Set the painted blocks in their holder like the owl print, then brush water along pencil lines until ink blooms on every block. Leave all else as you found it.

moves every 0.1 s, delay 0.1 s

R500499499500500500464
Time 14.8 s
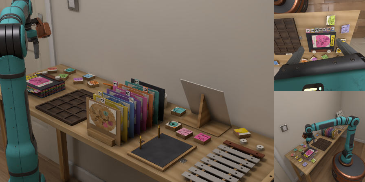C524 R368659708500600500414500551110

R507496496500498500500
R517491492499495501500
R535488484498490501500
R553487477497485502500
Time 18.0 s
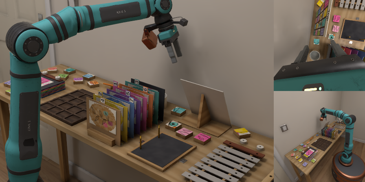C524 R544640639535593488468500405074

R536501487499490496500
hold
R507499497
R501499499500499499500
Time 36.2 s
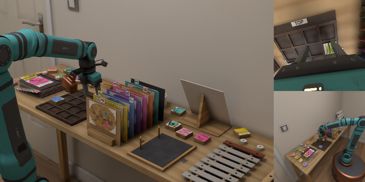C524 R448696673510599510575499434074

R486500583508499494500
R486499584508499494500
R486498584509499494500
R486498585509498494500
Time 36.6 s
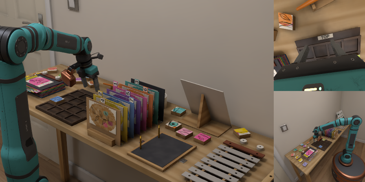C524 R444697700516597517575499434074

R486498585509498494500
R486498584508499494500
R486498584508499494500
R486499582507499495500
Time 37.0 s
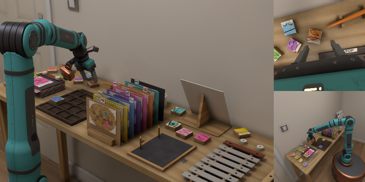C524 R439697727522594526576500435074

R487501577506499495500
R489506561505499496500
R492509543
R496507524
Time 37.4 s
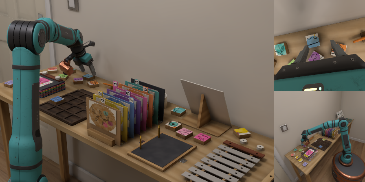C524 R435698752527591531577499436074

hold
hold
R500499500501500500500
hold
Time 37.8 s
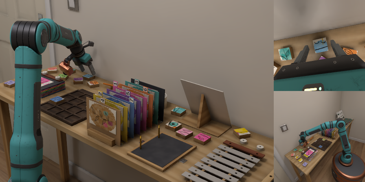C524 R434700759528590533577500436074

R500499499
hold
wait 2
R501498498
hold
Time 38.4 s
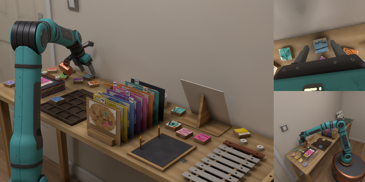C524 R434700759528590533577500436074

hold
hold
hold
R500505497
R500512496
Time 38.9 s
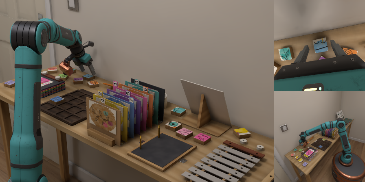C524 R434700759528590533577500436074

R500515496
R500513497
R500507498
R500503499501499500460
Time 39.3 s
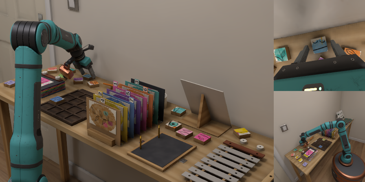C524 R434704758528590533577500436074

R500501499501499500460
R500500499500500500460
R500499499500500500460
R500499499500500500490
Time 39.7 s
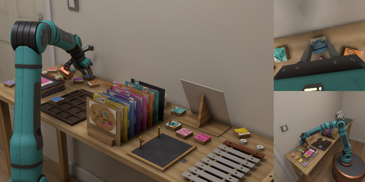C524 R434705758528590534577500436049

R500499499500500500490
R500499499500500500490
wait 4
R501489492
R501480484500500501500
R500472469499500501500
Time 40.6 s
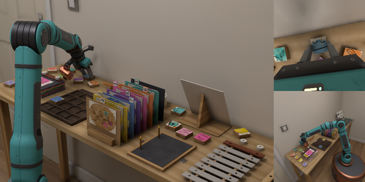C524 R434704757528590534577500436049

R499472457499499502500
R498477450
R497482447499500502500
R495487445
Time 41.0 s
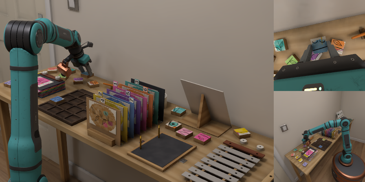C524 R433696744526591534578501437049

R493490442
R491491434
R489493426500501500500
R487495419500501499500
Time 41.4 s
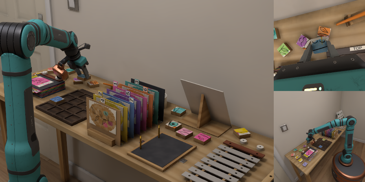C524 R431693725525591533577501437049

R486498416500502499500
R485499415500502499500
R486500415
R486501415500501499500
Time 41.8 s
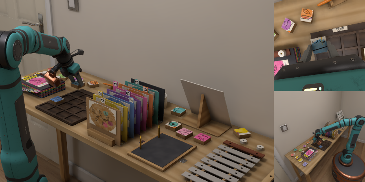C524 R426692698527590533576501435049

R487501415500501499500
R486502415
R487502416500502500500
R487506419
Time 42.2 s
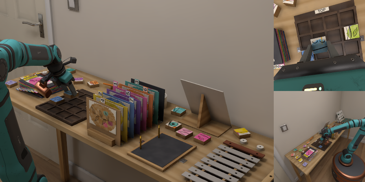C524 R422693671528590534576500435049

R488510426
R491515443
R493518461
R496514479
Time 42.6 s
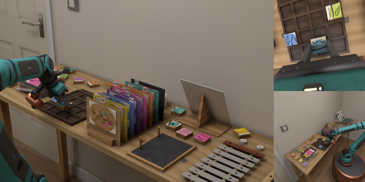C524 R418697648529590534575501434049

R498508491
hold
hold
hold
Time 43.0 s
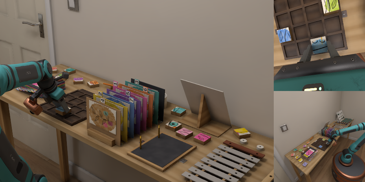C524 R418700645529590533575501434049

hold
hold
R499500501
hold
R499500501500500499500
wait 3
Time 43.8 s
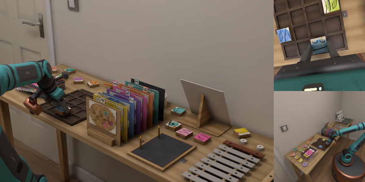C524 R418700645529590533575500434049

R499503500
R499505500500501500500
R499508500
R500509500
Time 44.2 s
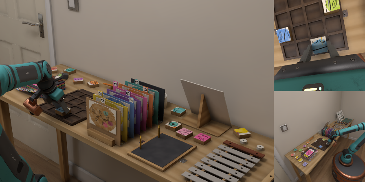C524 R417701645529590533574500433049

R500508500
R500505500500500500511
hold
hold
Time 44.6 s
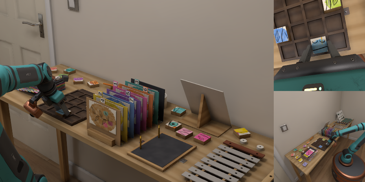C524 R417703645530590533574500433060

hold
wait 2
R500492500
R499484502
R499477509
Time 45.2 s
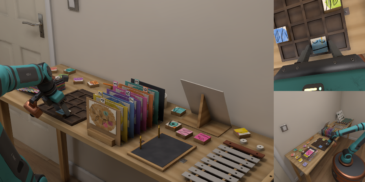C524 R417702645530590533574500433060

R497475521500500501500
R496476541
R494478561500499501514
R492482576
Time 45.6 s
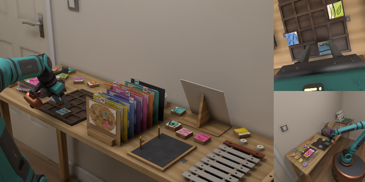C524 R417695653529590533574501433060

R491485584500499501500
R491487587
R491489588500499501500
R491490587500499501500
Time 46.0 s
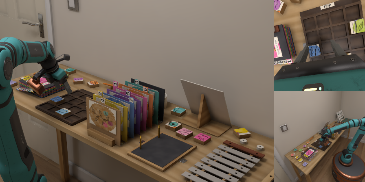C524 R414690680528590532575501434074

R490492587
R490494587500499501500
R490496587500499501500
R491499587
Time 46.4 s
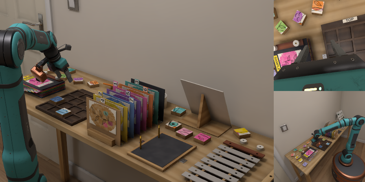C524 R411687709526591532575501434074

R491502587499500501500
R491506586
R491509586499500501500
R491511585
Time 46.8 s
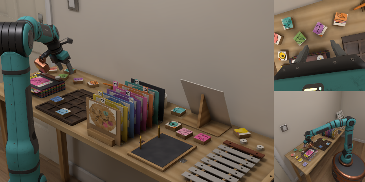C524 R408689737525592530575501434074

R491513585500499501500
R492516583499499500500
R492518579
R494520565
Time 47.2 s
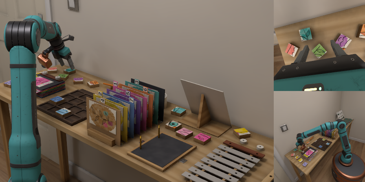C524 R405693765525593529576500434074

R495519547
R498513526
R499506511
hold
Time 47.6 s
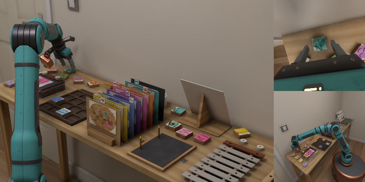C524 R404700780525593528576500435074

hold
R500499499500500501500
hold
hold
hold
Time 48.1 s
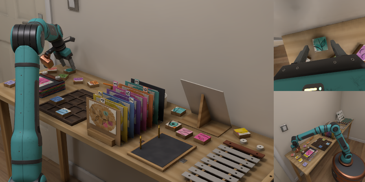C524 R404700781524593528576500435074

R501504499
R501510499
R501513499500501499500
R500512499
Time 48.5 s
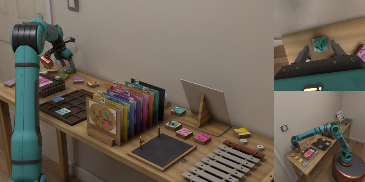C524 R404701781524593528576500435074

R500508498
R500504498500500500460
R500500498500500501460
R500499499500500501460
